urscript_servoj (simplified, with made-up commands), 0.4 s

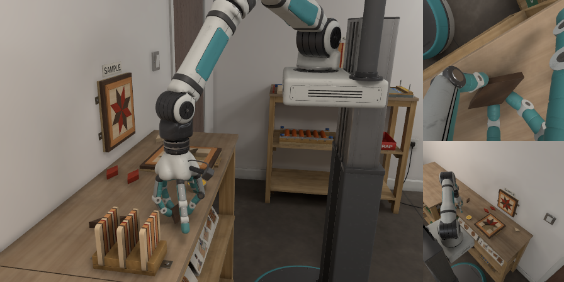R joints -55 58 82 0 39 50, 407 503 40, 0 0 -100, 100 9 0, 33, tips 0 -25 147, 105 -34 136, 15 20 146, -14 20 147, -100 -33 140. Torso joints 844. Base. Camera 185 1283 465, 17 -94 -30, -98 -18 0
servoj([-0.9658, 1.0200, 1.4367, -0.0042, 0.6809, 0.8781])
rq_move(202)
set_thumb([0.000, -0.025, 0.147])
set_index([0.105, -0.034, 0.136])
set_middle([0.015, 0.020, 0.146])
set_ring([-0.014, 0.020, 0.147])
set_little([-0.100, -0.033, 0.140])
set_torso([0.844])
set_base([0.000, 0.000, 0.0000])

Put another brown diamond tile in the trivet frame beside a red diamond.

servoj([-0.8432, 0.8651, 1.6772, 0.0059, 0.6072, 0.7018])
rq_move(226)
set_thumb([0.000, -0.018, 0.144])
set_index([0.102, -0.034, 0.139])
set_middle([0.012, 0.016, 0.144])
set_ring([-0.011, 0.015, 0.144])
set_little([-0.103, -0.033, 0.138])
set_base([0.000, 0.000, 0.0001])
